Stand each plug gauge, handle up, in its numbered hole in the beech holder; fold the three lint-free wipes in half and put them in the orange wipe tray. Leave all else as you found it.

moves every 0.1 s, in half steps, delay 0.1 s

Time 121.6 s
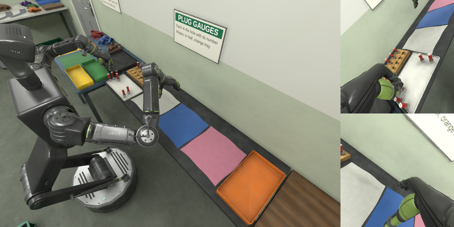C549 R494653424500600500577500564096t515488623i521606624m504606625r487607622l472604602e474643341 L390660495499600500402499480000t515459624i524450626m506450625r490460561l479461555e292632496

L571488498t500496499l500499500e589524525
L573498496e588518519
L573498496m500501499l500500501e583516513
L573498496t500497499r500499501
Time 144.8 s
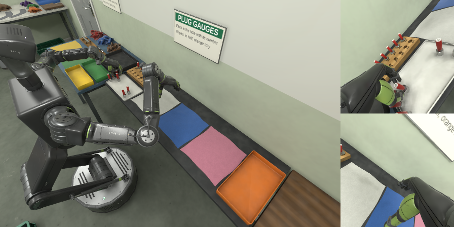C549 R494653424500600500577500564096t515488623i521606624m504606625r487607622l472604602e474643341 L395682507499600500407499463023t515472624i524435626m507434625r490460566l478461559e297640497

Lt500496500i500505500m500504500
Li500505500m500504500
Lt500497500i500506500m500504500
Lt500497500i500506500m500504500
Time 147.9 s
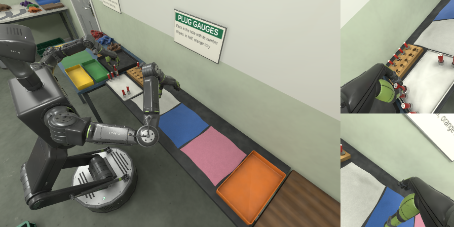C549 R494653424500600500577500564096t515488623i521606624m504606625r487607622l472604602e474643341 L397662507499600500407499463005t515464624i524447625m506441625r490458556l478458551e302637499

L571480481500504500500
L575494480500504500500
L576498478500504500500
L576498478501504498500
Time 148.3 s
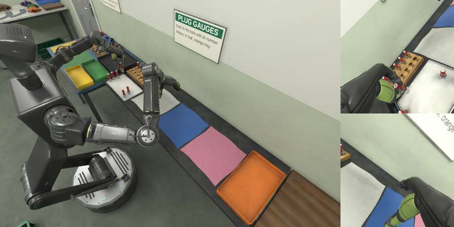C549 R495653424500600500577500564096t515488623i521606624m504606625r487607622l472604602e474643341 L412658503498600500406498466005t515464624i524447625m506441625r490458556l478458551e320639502

L575498480501504498500
L573498480500504500500
L575496480502504501500
L575496480502504499500
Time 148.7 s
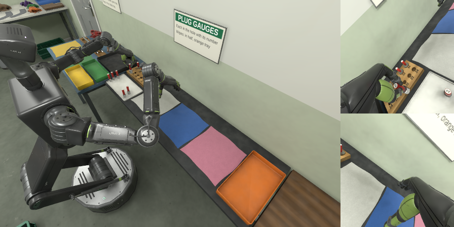C549 R494653424500600500577500564096t515488623i521606624m504606625r487607622l472604602e474643341 L429658499498600500405498469005t515464624i524447625m506441625r490458556l478458551e337640502

L573498480501506498500t500486495i499506497m499510495r500499500
L573500482
L569512483501504498500
L558528484i499504499
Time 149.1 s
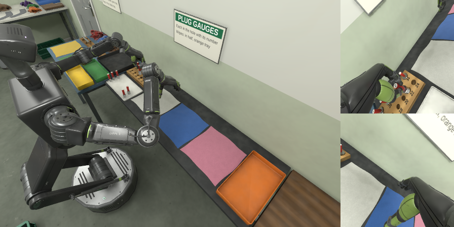C549 R495653424500600500577500564096t515488623i521606624m504606625r487607622l472604602e474643341 L446658495498600500404498472004t515464624i524448624m506441625r490457556l478458551e354639498

L536544491
L514552495
L502550499
L498540499e492516500
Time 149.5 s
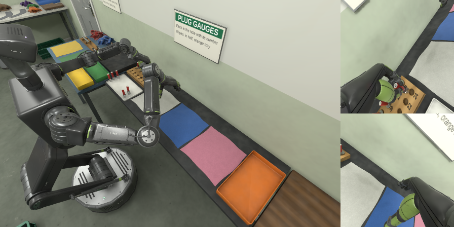C549 R495653424500600500577500564096t515488623i521606624m504606625r487607622l472604602e474643341 L455668492498600500404498474004t515464623i524448625m506441625r490457556l478458551e360643494

L496528499
L496514499
L498506499
hold
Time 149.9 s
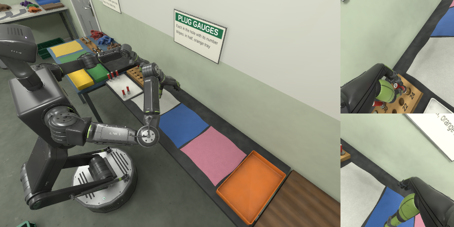C549 R495653424500600500577500564096t515488623i521606624m504606625r487607622l472604602e474643341 L455675492499600500404499474004t515464623i524448625m506441625r490457556l478458551e358646494

hold
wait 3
L496496501
hold
hold
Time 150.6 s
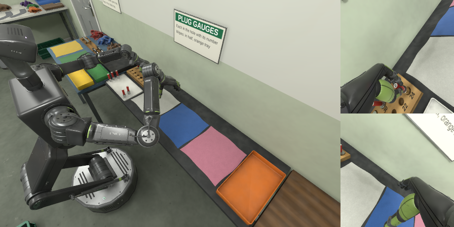C549 R495653424500600500577500564096t515488623i521606624m504606625r487607622l472604602e474643341 L455675493499600501404499474004t515464623i524448625m506441625r490457556l478458551e358646494

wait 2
L496498499499500498500
L496500499497500495500
L496500499497500495500
L496500499
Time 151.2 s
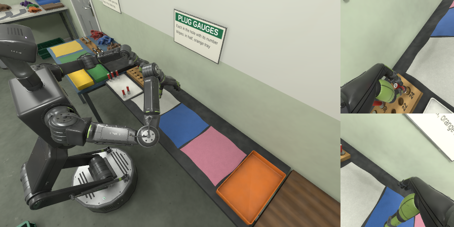C549 R495653424500600500577500564096t515488623i521606624m504606625r487607622l472604602e474643341 L455676493501600499404500474004t515464623i524448625m506441625r490457556l478458551e357647495

L496500499499500498500
L498502499
L499502498
L499504498
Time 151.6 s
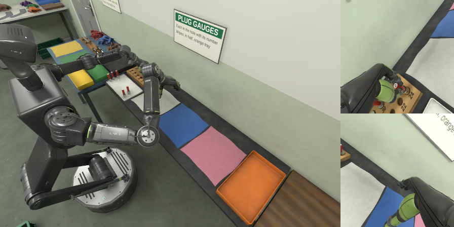C549 R495653424500600500577500564096t515488623i521606624m504606625r487607622l472604602e474643341 L454676493502600498404502474004t515464623i524448625m506441625r490457556l478458551e356648495

L498504499
L498506499
L498508499
L498508499t500486495m500511494
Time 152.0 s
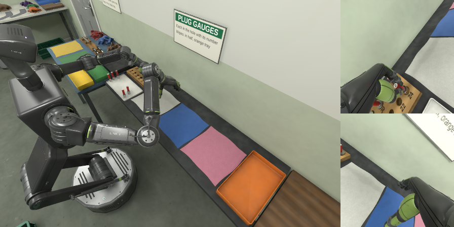C549 R495653424500600500577500564096t515488623i521606624m504606625r487607622l472604602e474643341 L455678492502600498404502474004t515464623i524448625m506441625r490457556l478458551e356649494

L498506499
L498506499
L498506499
L498506499
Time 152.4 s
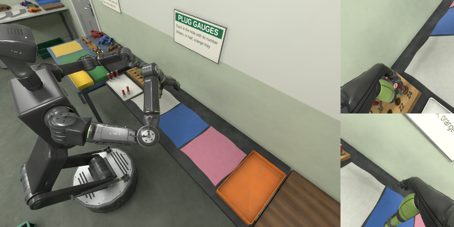C549 R495653424500600500577500564096t515488623i521606624m504606625r487607622l472604602e474643341 L455680493502600498404502474004t515464624i524448625m506441625r490457556l478458551e356650494

L498504499
L496502499
L496502499
L498504499
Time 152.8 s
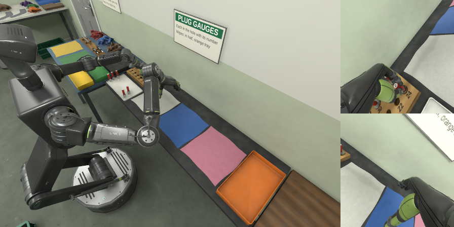C549 R495653424500600500577500564096t515488623i521606624m504606625r487607622l472604602e474643341 L455682492502600498404502474004t515464623i524448625m506441624r490457556l478458551e355650494

hold
L498498499
hold
L498498499
hold
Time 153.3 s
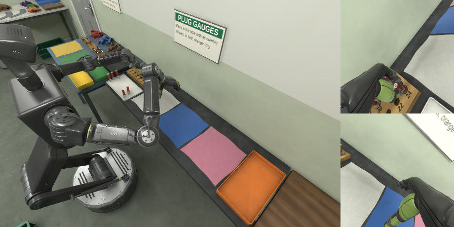C549 R495653424500600500577500564096t515488623i521606624m504606625r487607622l472604602e474643341 L455682493502600498404502474004t515464623i524448625m506441624r490457556l478458551e355650494

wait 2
Lt500490497i499502499m500508497
Lt500497499i500501500m500502499
Lt500501500i500499500m500499500
Lt500503500i500497500m500497500
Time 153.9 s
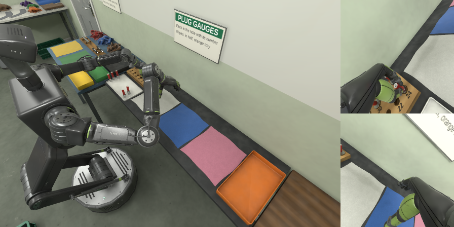C549 R495653424500600500577500564096t515488623i521606624m504606625r487607622l472604602e474643341 L454682492502600498404502474005t515464624i524448625m506440625r490457556l478458551e355650494

Lt500505500i501492500m500495500
Lt500511500i501485500m500490500r500500503l500501501
Lt500508500i499485500m500492500r500501504l501502505
Li499491500m500497500r500502507l500502504
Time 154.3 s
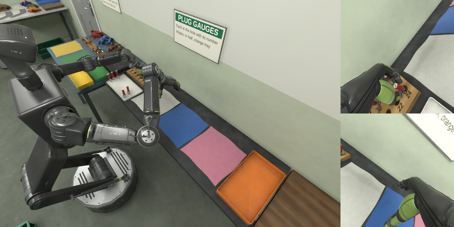C549 R495653424500600500577500564096t515488623i521606624m504606625r487607622l472604602e474643341 L454682493502600498404502474022t515472624i525437625m506433625r490457557l478459551e355650494

Li499497500r500501504l501502506
Lt500500501r499500503
Lr500500502l501501504
Lr500500502
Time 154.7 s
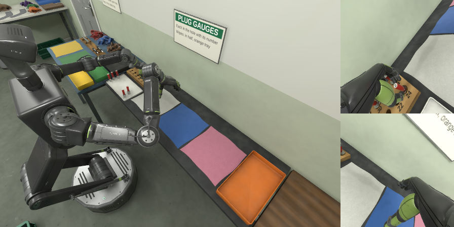C549 R495653424500600500577500564096t515488623i521606624m504606625r487607622l472604602e474643341 L454682493502600498404502474028t515475624i524432625m506432625r490458563l479461558e355650494

hold
Lr500501501
Lr500501501
L498496499
L498488499
L499476498r500500501
L499458498
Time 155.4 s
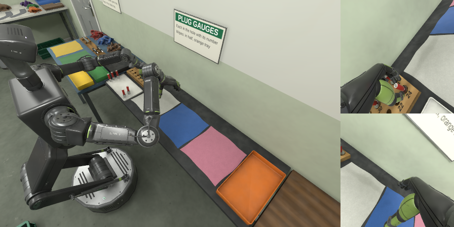C549 R495653424500600500577500564096t515488623i521606624m504606625r487607622l472604602e474643341 L454681493502600498404502474028t515474625i524432625m506432625r490459565l479461559e355650494

L497444497500502500500
L490436491502508501500
L478438482501512502500
L460458471501514502500
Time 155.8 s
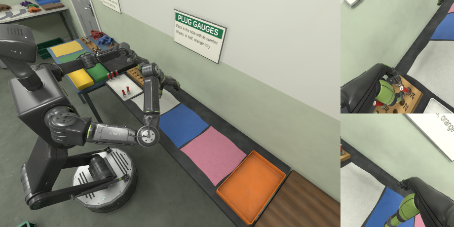C549 R495653424500600500577500564096t515488623i521606624m504606625r487607622l472604602e474643341 L454670492502600499403502476028t515474625i524432625m506432625r490459566l479461559e357645495

L444480461501514502500
L435494454499514502500
L435496454499514502500
L437500455501514502500
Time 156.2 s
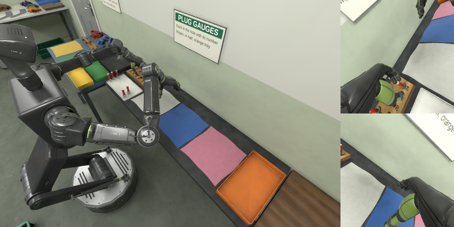C549 R495653424500600500577500564096t515488623i521606624m504606625r487607622l472604602e474643341 L443664484501600499401501486028t515474625i524432625m506432625r490459566l479461559e350644498

L437500455501514502500e458500510
L437502455499514502500e456500509
L441506458499512502500
L455522468499508502500
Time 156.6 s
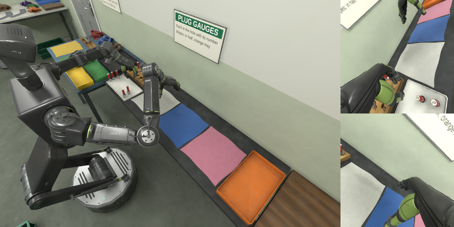C549 R495653424500600500577500564096t515488623i521606624m504606625r487607622l472604602e474643341 L429664474500600500400500497028t515474625i524432625m506432625r490459566l479461559e340645500

L469534477
L485530488499500502500
L495520497
L498510499
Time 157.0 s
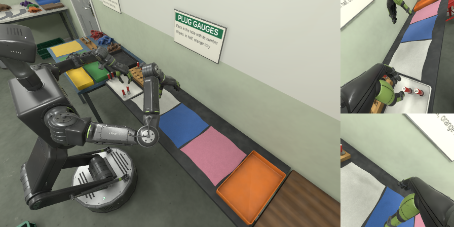C549 R494653424500600500577500564096t515488623i521606624m504606625r487607622l472604602e474643341 L422670469499600500400499500028t515474625i524432625m506432625r490459566l479461559e334648500

L498502499
hold
hold
L500502500
L500506500
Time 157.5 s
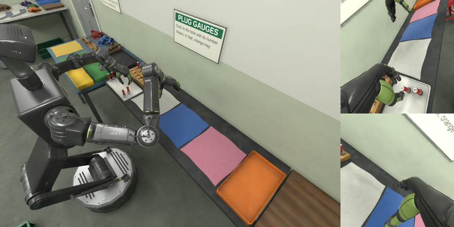C549 R494653424500600500577500564096t515488623i521606624m504606625r487607622l472604602e474643341 L422672469498600500400498500028t515474625i524432625m506432625r490459566l479461559e333649500

L499510498
L499514498
L498518499501500498500
L498518499
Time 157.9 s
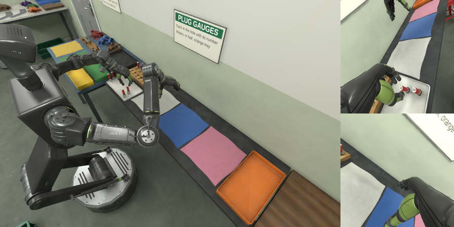C549 R495653424500600500577500564096t515488623i521606624m504606625r487607622l472604602e474643341 L422675469499600500400499500028t515474625i524432625m506432625r490459566l479461559e333650500

L498518499
L498518499
L500518500
L500516500
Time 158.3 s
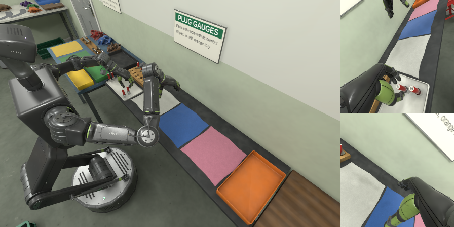C549 R495653424500600500577500564096t515488623i521606624m504606625r487607622l472604602e474643341 L422680469499600500400499501028t515474625i524432625m506432625r490459566l479461559e331652499

L498512499
L498508499
hold
hold
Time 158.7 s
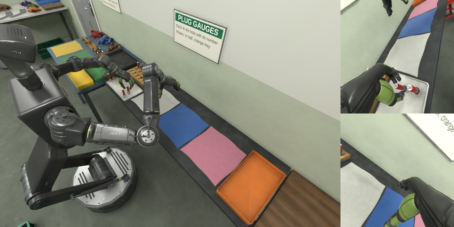C549 R495653424500600500577500564096t515488623i521606624m504606625r487607622l472604602e474643341 L422682469499600500400499501028t515474625i524432625m506432625r490459566l479461559e331653498

hold
Lt500494500i500503501m500504501
hold
Li500504500m500504500
Lt500495500i500506500m500506500
Lt500495500i500506500m500506500
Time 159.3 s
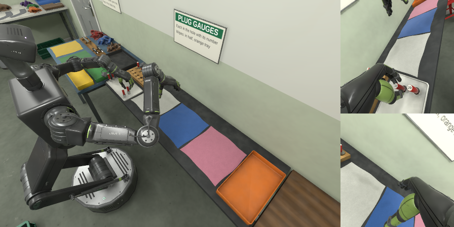C549 R495653424500600500577500564096t515488623i521606624m504606625r487607622l472604602e474643341 L422682469499600500400499501019t515469625i524434626m506436626r490459566l479461559e331654498

Lt500495500i500505500m500505500
Lt500495500i500506500m500506500
Lt500500499i500506499m500501499
Li500506500
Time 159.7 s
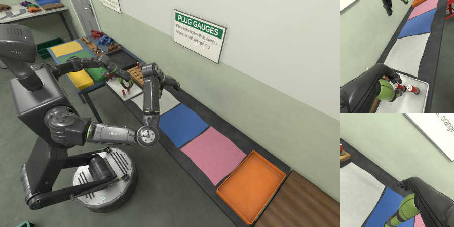C549 R495653424500600500577500564096t515488623i521606624m504606625r487607622l472604602e474643341 L422682469499600500400499501010t515465625i524441626m506440626r490459566l479461559e331654498

Li500506500
Lt500493499i499501500m500504499
Lt501486497i498502498m500506498r500500497l500499498
Lt501484496i498503498m500507498l501500497
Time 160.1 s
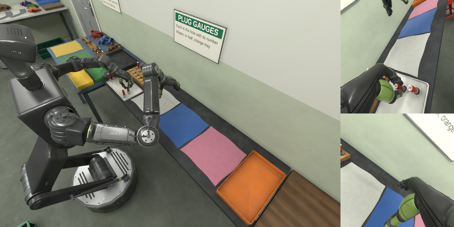C549 R495653424500600500577500564096t515488623i521606624m504606625r487607622l472604602e474643341 L422682469499600500400499501008t515467624i524446626m506441625r490459566l479461559e331654498

Li499505497m500507497r500500497l501500497
Lt501488496m500508497r500500497l501500497
Lr500500497
Lt500488496r500500497l500500498
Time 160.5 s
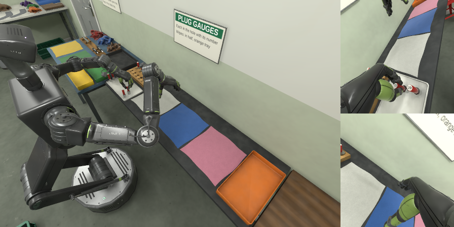C549 R495653424500600500577500564096t515488623i521606624m504606625r487607622l472604602e474643341 L422682469499600501400499501005t516464625i524446625m506441626r490460563l479461556e331654498

Lr500500497l500500498
hold
L498494499r500499497l500499498
L498486499
L499472498
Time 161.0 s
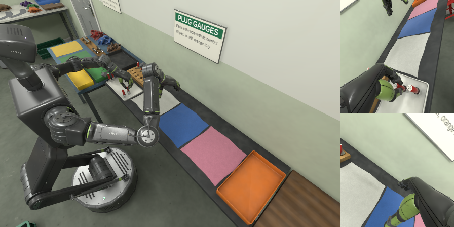C549 R495653424500600500577500564096t515488623i521606624m504606625r487607622l472604602e474643341 L422682469499600500400499501005t516464625i524446625m507441626r490460559l479461553e331653499

L499456498i499504499m499509496r499499499l500499499
L499442498
L499432498t500486495i499505498m499510496l500499499
L501426502500498500500t500484495i498506498r500499499l500499499
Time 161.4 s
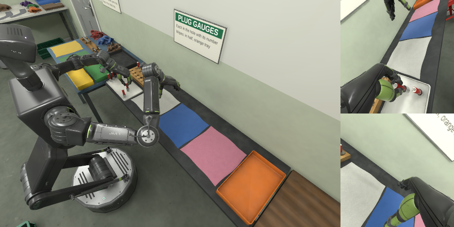C549 R495653424500600500577500564096t515488623i521606624m504606625r487607622l472604602e474643341 L422674469499600500400499500005t516464625i524446625m506441626r490458557l479459551e333650500

L511426513500494500500t500483494i498507498m500511495
L523442531500492500500i498506498r500499499
L535466548500492500500
L545484559501492498500
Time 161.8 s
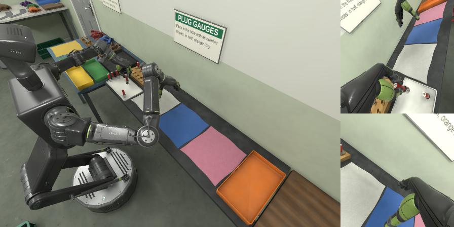C549 R495653424500600500577500564096t515488623i521606624m504606625r487607622l472604602e474643341 L425659473499600500400499497005t516463625i524446625m506441626r490457556l478458551e339643501

L548492562501490498500
L546496562500490500500
L546496562500492500500e530486495
L546500560501492498500e528488495
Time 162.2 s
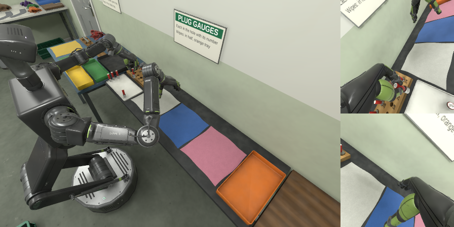C549 R495653424500600500577500564096t515488623i521606624m504606625r487607622l472604602e474643341 L436657486499600500401499490005t516463625i524446625m506441626r490457556l478458551e345641500

L545508559502492499500
L536524551502492499500
L525546531501494498500
L511558515501496498500
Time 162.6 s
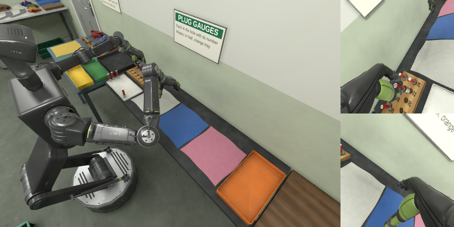C549 R495653424500600500577500564096t515488623i521606624m504606625r487607622l472604602e474643341 L446660499499600500401499484005t516463625i523446625m506441626r490457556l478458551e351640499

L501556504
L498542501
L498526499
L498514499
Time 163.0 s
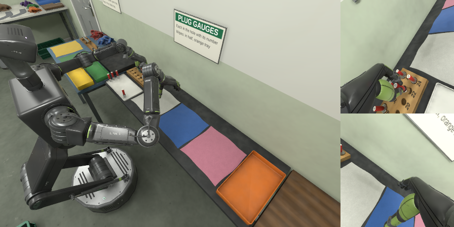C549 R494653424500600500577500564096t515488623i521606624m504606625r487607622l472604602e474643341 L447672501499600500402499483005t516463625i523446625m506441626r490457556l478458551e351646497

hold
hold
hold
Lt499484494
L499498498503500497500
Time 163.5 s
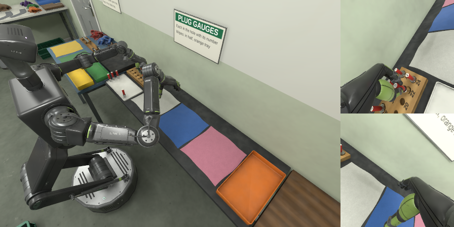C549 R495653424500600500577500564096t515488623i521606624m504606625r487607622l472604602e474643341 L447675501500600500402500482005t516463625i523446625m506441626r490457556l478458551e350647497

L499502496
L499502496503500497500
L499500498
L498502499
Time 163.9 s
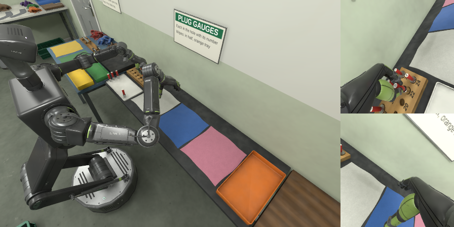C549 R495653424500600500577500564096t515488623i521606624m504606625r487607622l472604602e474643341 L447675501502600502402502483005t515463624i523446625m506441626r490457556l478458551e349648497

L498504499
L499504498
L499504498
L498504499
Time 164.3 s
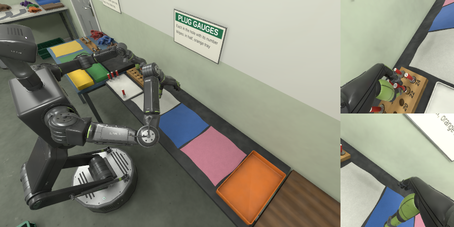C549 R495653424500600500577500564096t515488623i521606624m504606625r487607622l472604602e474643341 L447677501502600503402502482005t515463624i523446625m506441626r490457556l478458551e349648497

L498506499
L498508499
L498508499
L498506499
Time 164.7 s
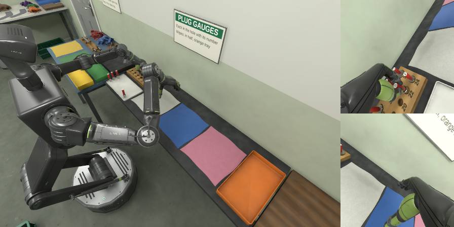C549 R495653424500600500577500564096t515488623i521606624m504606625r487607622l472604602e474643341 L447679501502600502402502483005t515463624i523446625m506441626r490457556l478458551e349649497

L499506498
L499506498
L498506499
L498504499
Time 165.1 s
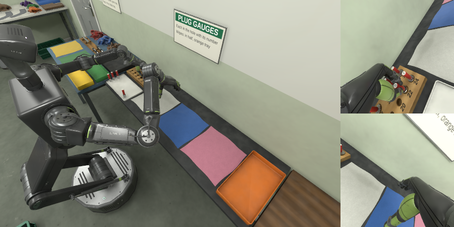C549 R495653424500600500577500564096t515488623i521606624m504606625r487607622l472604602e474643341 L447681501502600502402502483005t515463624i523446625m506441626r490457556l478458551e348650497

L498502499
L498502499
L499502498t499484494i499505498m499512494
hold
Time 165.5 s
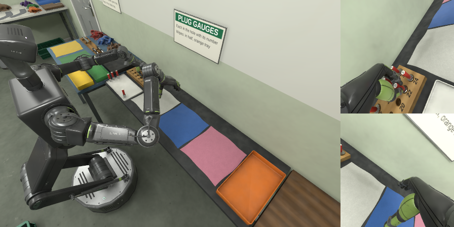C549 R495653424500600500577500564096t515488623i521606624m504606625r487607622l472604602e474643341 L447682501502600503402502483005t515463624i523446625m506441626r490457556l478458551e348651497

hold
L498500499
hold
Lt499492497i500502499m500506497
Lt500501500i500500501m500501500
Lt500502500i500498500m500498500
Lt500504500i500496500m500496500
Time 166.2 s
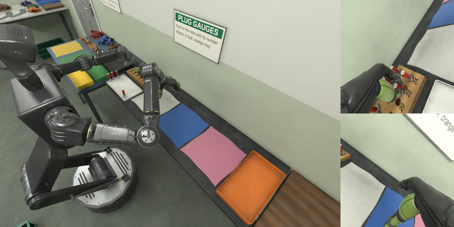C549 R495653424500600500577500564096t515488623i521606624m504606625r487607622l472604602e474643341 L447682501502600503402502483007t515465625i524446626m505441626r490457556l478458551e348651496

Lt500509499i501487499m500490499r500501502l500501501
Lt500510500i500485500m500489500r500503503l501502505
Lt500506500i500490500m501495500r500502506l500501504
Lr500501504l501502504
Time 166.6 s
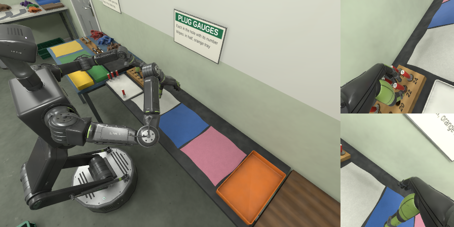C549 R495653424500600500577500564096t515488623i521606624m504606625r487607622l472604602e474643341 L447682501502600502402502483027t515474624i524433625m505430626r490459558l478460553e348651496

L498498499i500501500l500501504
Lm500501500r500499504l501501504
Ll500499503
Ll501500502
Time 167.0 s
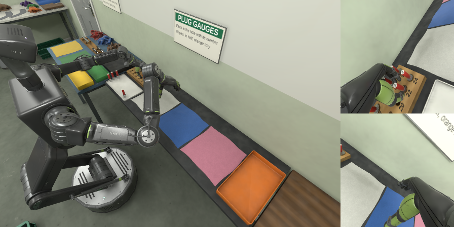C549 R495653424500600500577500564096t515488623i521606624m504606625r487607622l472604602e474643341 L447682501502600502402502483027t515474624i524432625m506432626r490459563l479461558e348651496

Lr500500502l500500501
L499492498
L499486498r500501501
L499474498
L499460498
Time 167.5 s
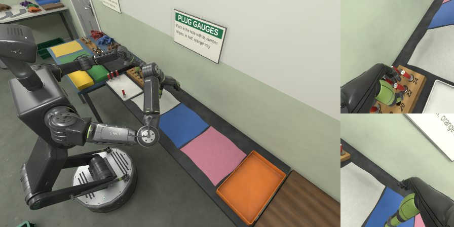C549 R495653424500600500577500564096t515488623i521606624m504606625r487607622l472604602e474643341 L447681501502600503402502483027t515474624i524433625m506432626r490459566l478461560e348650497

L497446497
L495436495e508464508
L486442482e500470508
L471456461499498502500
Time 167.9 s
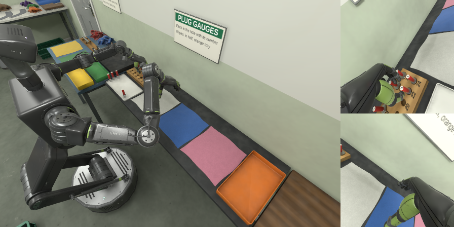C549 R495653424500600500577500564096t515488623i521606624m504606625r487607622l472604602e474643341 L447670500502600502402502482027t515474624i524433625m506432626r490460566l478461560e349645498

L458476448
L453490442
L454498440499498502500
L454500438
